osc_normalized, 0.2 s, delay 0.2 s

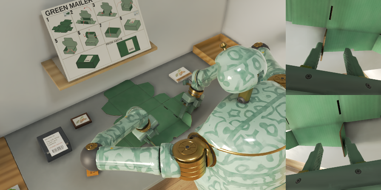R 415 -99 835, 0 41 -91, -1 -91 -41, 47. L 414 109 833, 0 -39 -92, -1 -92 39, 47. Base. Camera -270 685 1982, 56 -44 -70, -62 -78 -2

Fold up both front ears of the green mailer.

[0.001, 0.075, -0.042, 0.084, 0.002, 0.000, 0.50, -0.002, -0.075, -0.044, -0.089, 0.002, 0.000, 0.50, 0.000, 0.000, 0.000]
